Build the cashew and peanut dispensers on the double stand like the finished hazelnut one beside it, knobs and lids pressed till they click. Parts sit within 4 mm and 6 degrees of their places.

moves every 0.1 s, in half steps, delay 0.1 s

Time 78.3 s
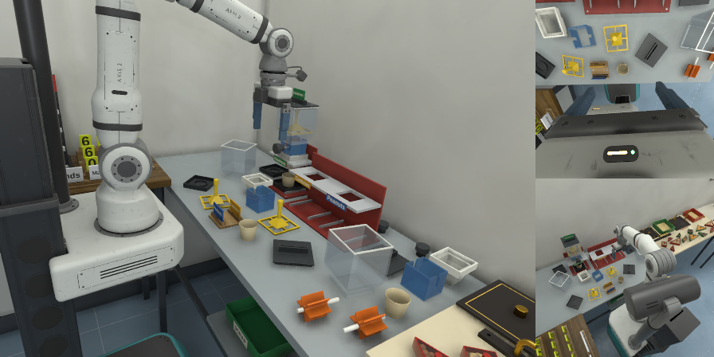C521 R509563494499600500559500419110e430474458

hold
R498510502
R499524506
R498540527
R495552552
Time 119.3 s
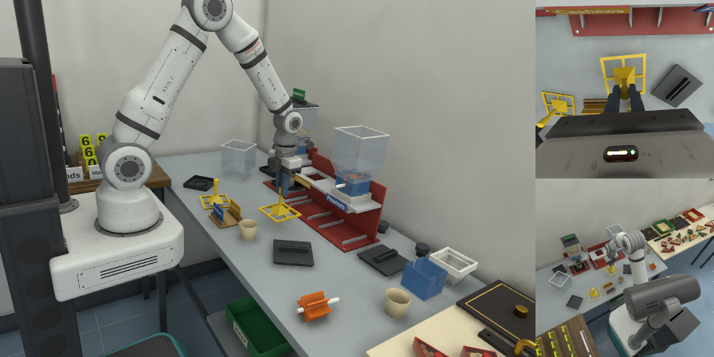C521 R522613513500600500559500419016e467487481

R505376491
R508376488
R512378486500502500500
R515378483500504500500
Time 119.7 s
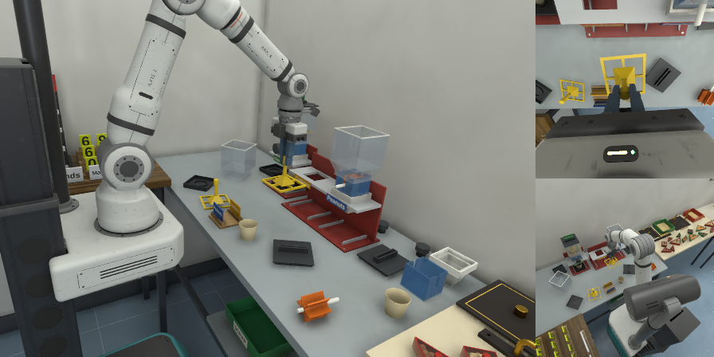C521 R524586511500600500559500419016e454480472

R521380478500504500500
R526382475498506500500
R538386471498506500500
R550392469500506500500
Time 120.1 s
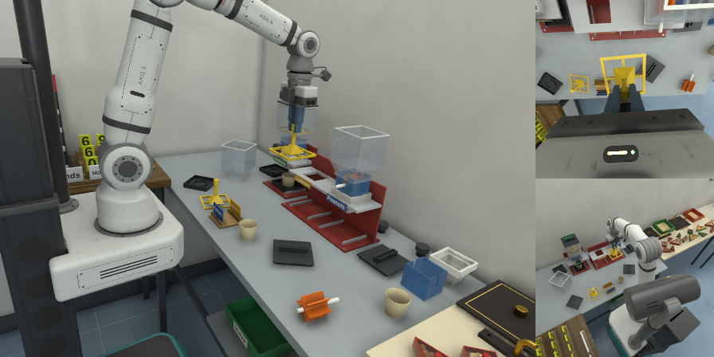C521 R528560507500600500556500417016e448477467

R570406472
R587420477500504500500
R604440493
R613456507
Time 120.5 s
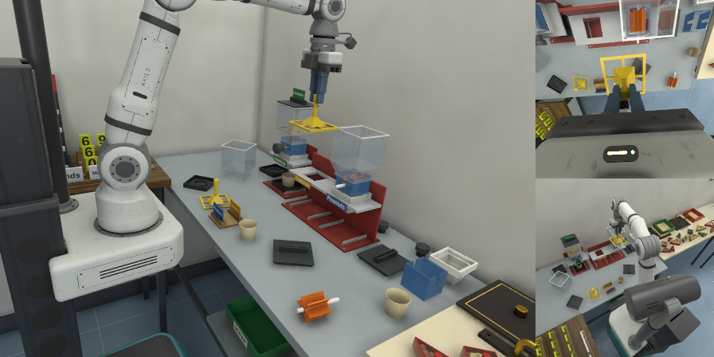C521 R542538501499600500553500415016e456480468

R617478521
R614498529
R592520529
R566534521
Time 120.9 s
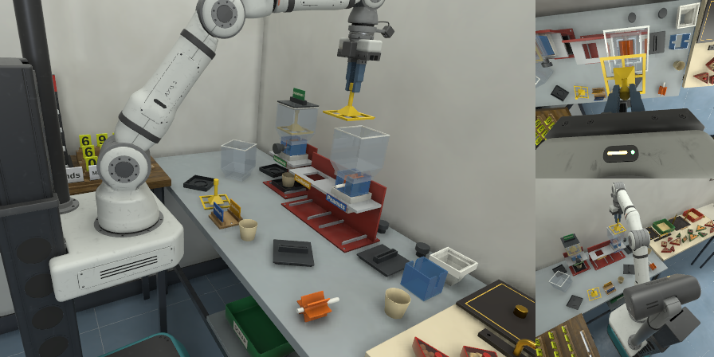C521 R566531504499600500553500415016e481493475

R535534512
R513528504
R500516502
hold
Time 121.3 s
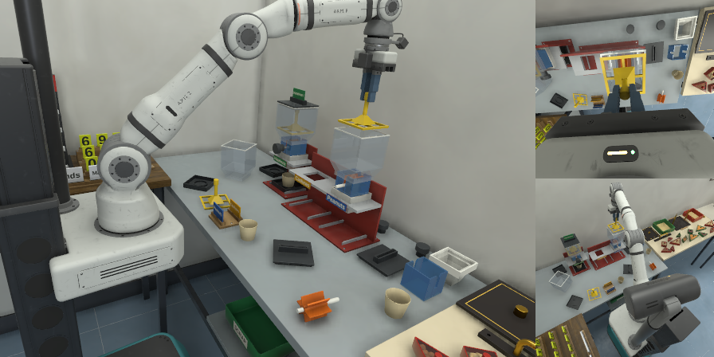C521 R575538507499600500553500415016e490501478

hold
hold
R500508498
R500516498
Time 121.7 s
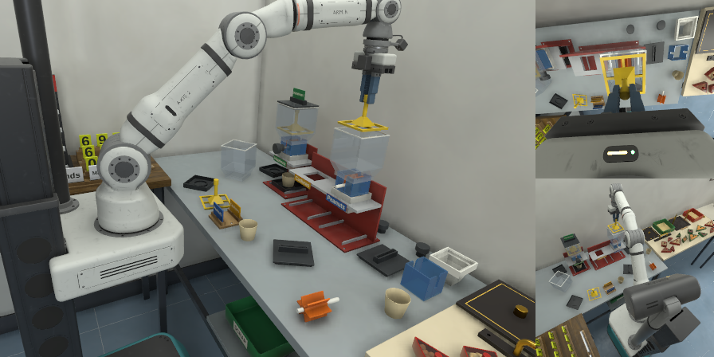C521 R575539508500600500553500415016e490501478

R502520498
R500520500
R500518500
R500514500
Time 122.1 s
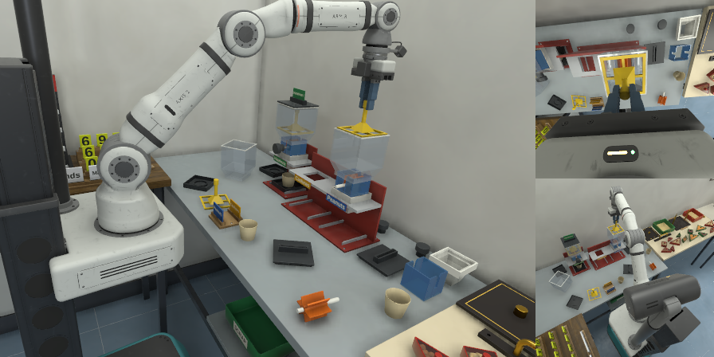C521 R575543507499600500553500415016e489500478

hold
hold
hold
hold
R500510500
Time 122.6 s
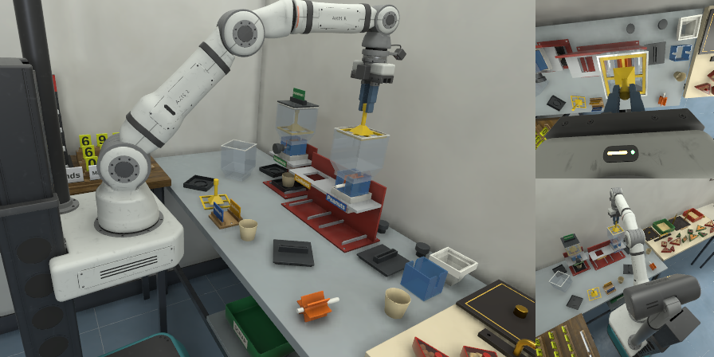C521 R575545507500600500553500415016e489499478

R500524500
R500540500
R500552500
R498560500
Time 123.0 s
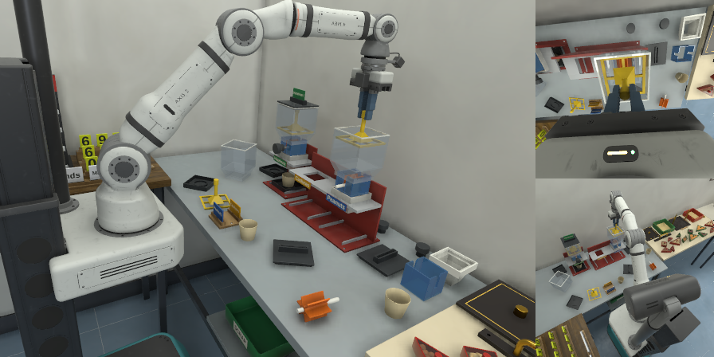C521 R575551507499600500553500415016e488499478

R500562500
R500554500
R500542498
R500528498
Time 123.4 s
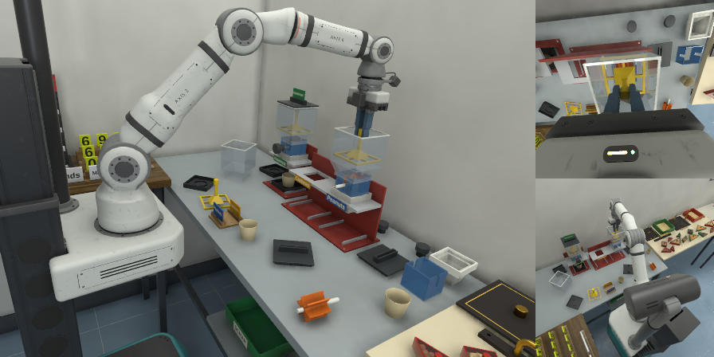C521 R575564507499600500553500415016e488499478

R500516500
R500508500
hold
hold
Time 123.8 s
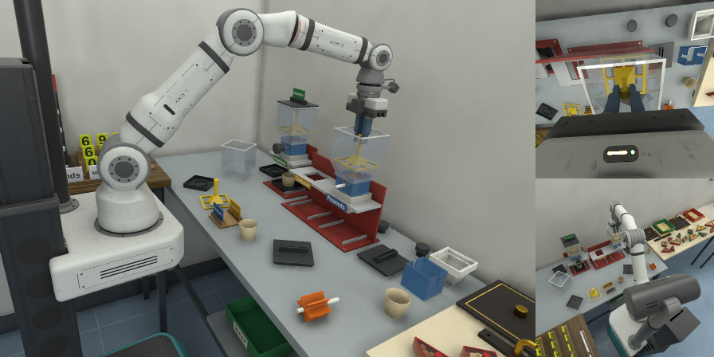C521 R575567507499600500553500415016e488499478

R500500500500500500517
hold
hold
hold
hold
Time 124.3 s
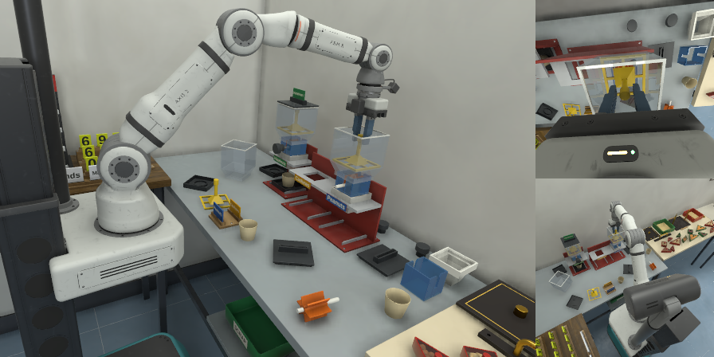C521 R575567507499600500553500415033e488499478

hold
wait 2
R498482500
R498460498
R499436496
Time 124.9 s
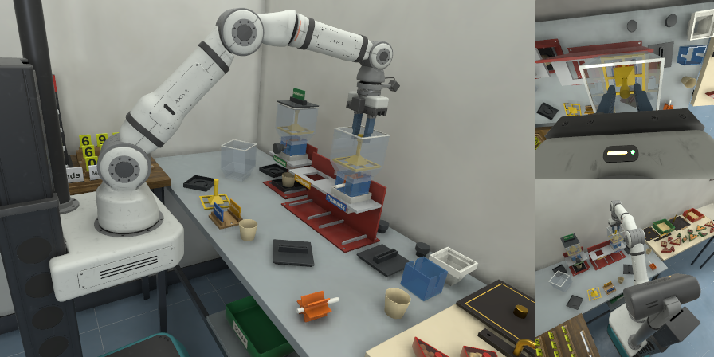C521 R575565507499600500553500415033e488499478

R504422489500502500540
R511430468500508500540
R516450440500514500540
R522482413500522500536
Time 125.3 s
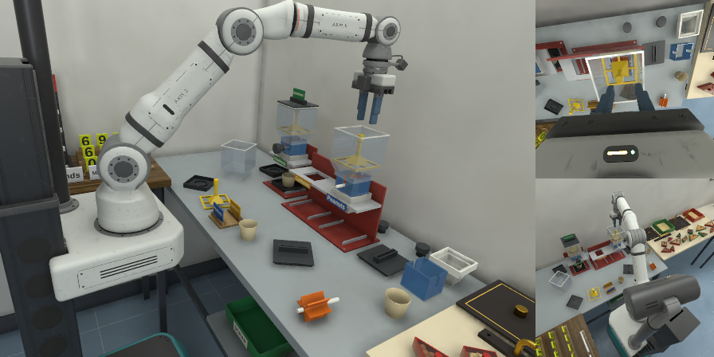C521 R577550503500600500550500413042e488499476

R527508396500528500500
R528532390500534502500
R528546390500536500500
R525556394498536500500
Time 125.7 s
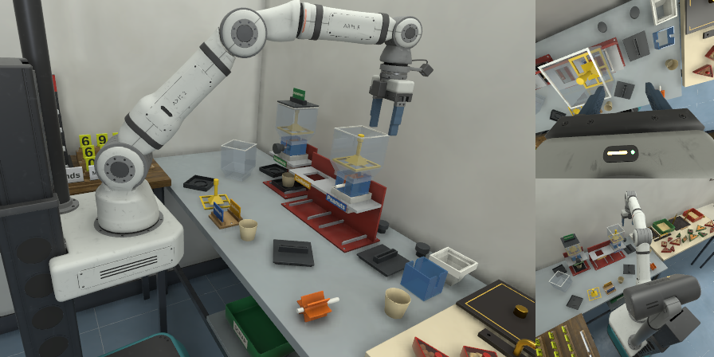C521 R583553480499600500529501404074e491499467

R521560397498536500500
R520568401500536500500
R519574406500534500500
R513580411500534498500
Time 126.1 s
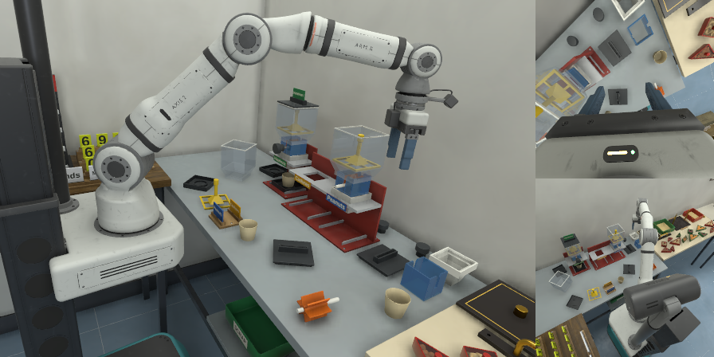C521 R587567458499600500502500400074e495502458

R512584415500536498500
R508588417500536500500
R505594422498536500500
R504598428498534500500
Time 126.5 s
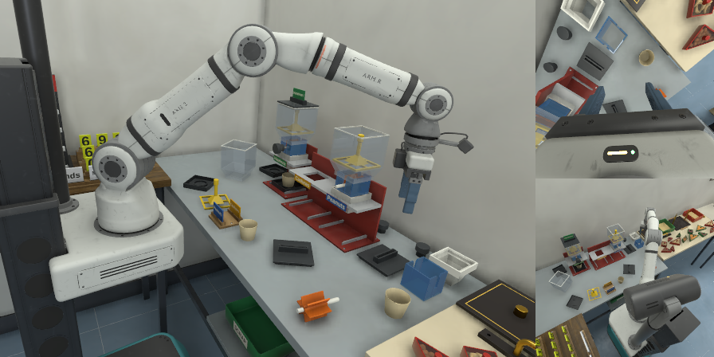C521 R590586440499600501475500403074e499507450

R499598433500532500500
R498602440500526498500
R497600448500518498500
R498586462500510500500
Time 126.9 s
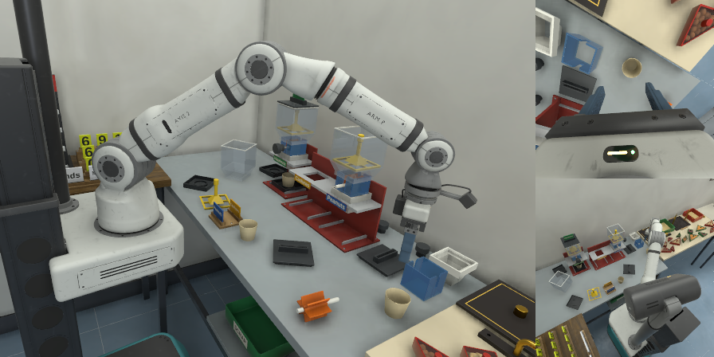C521 R589608426499600500455500411074e504514442

R498570474
R498548488
R497530496
R500514500
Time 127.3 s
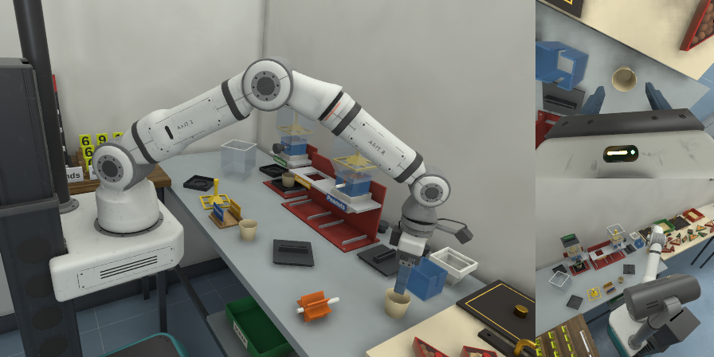C521 R589622421499600501452500412074e509521438

hold
hold
hold
R500510500500500500497
R500524500500500500496
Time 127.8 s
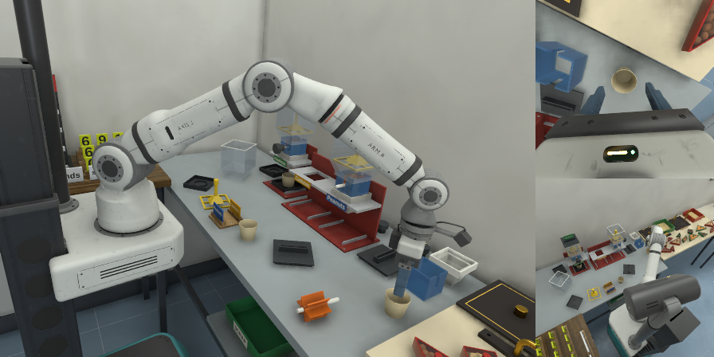C521 R589623421499600500452500412074e509522438

R500540502
R500550502
R500550502500500500497
R500542500
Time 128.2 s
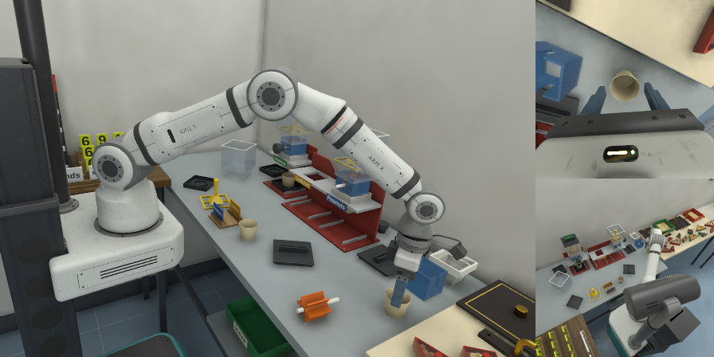C521 R589632422499600500452500412067e511525438

R500528500500500500497
R500518498
R500508500
hold
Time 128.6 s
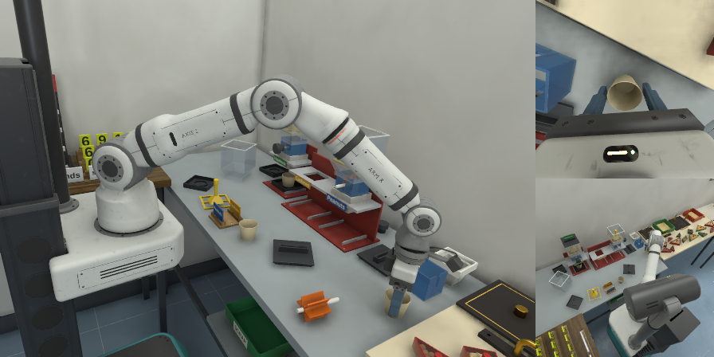C521 R589638421499600500452500412064e513529438

hold
R500498498500500500497
hold
R500500500500500500497
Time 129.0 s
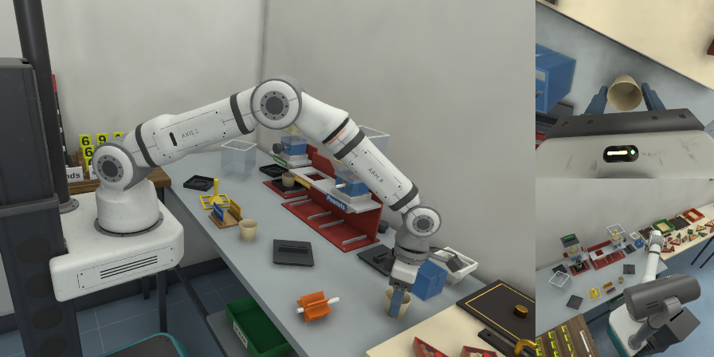C521 R589638421499600500452500412061e513529438

hold
R500500500500500500497
hold
hold
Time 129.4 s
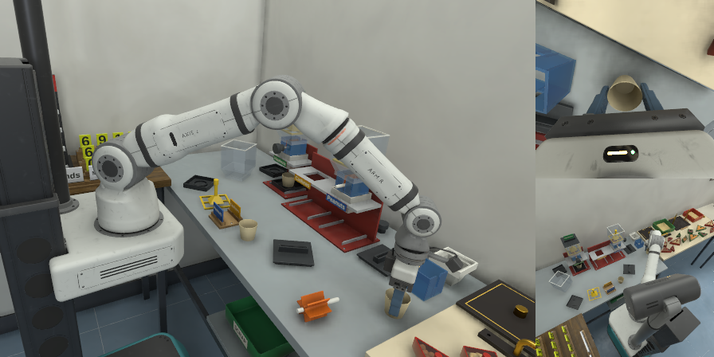C521 R589638421499600500452500412055e513529438

R500500500500500500497
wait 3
R500498500500500500497
R500498500500500500496
R500500500500500498509
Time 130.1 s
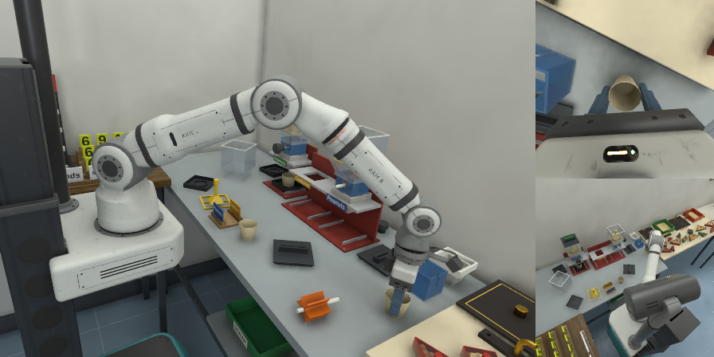C521 R589638421499600500452500412051e513530438

R500500500500500498497
R498500500500500500509
hold
R500500500
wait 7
R496482503
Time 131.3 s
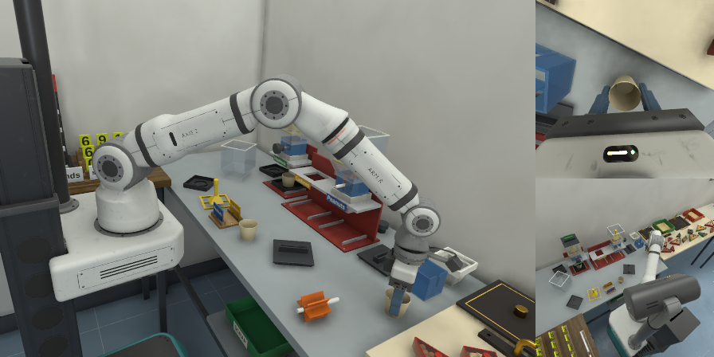C521 R589638422499600500452500412051e513529438

R491466510
R472458529
R452460553500498500500
R435464574500490500500
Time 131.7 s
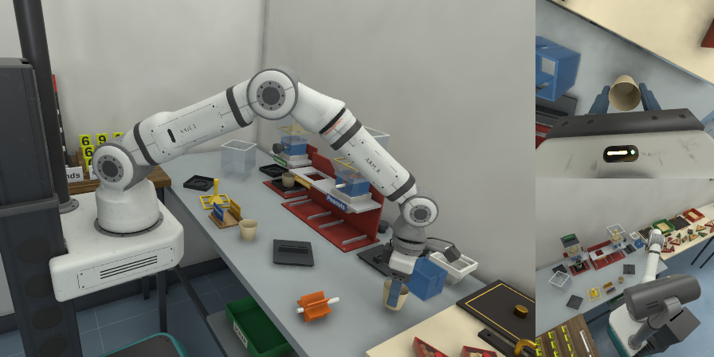C521 R586633424499600500452500412051e510523439

R423468586500482502500
R418474589500468502500
R416478591500456502500
R416480593500448502500
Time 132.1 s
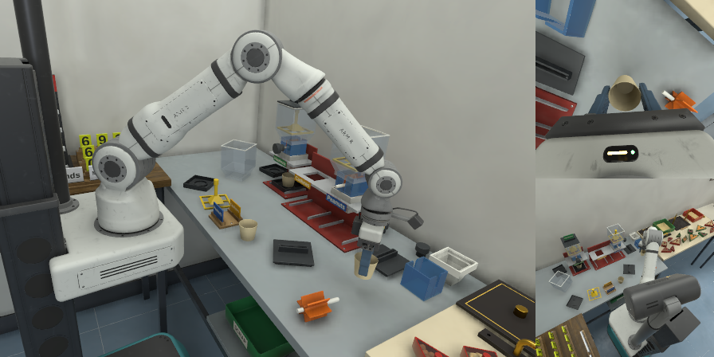C521 R571626442500600500465500406051e500507449

R416482593500446502500
R416482591500444500500
R416482591502444500500
R416484593502444502500
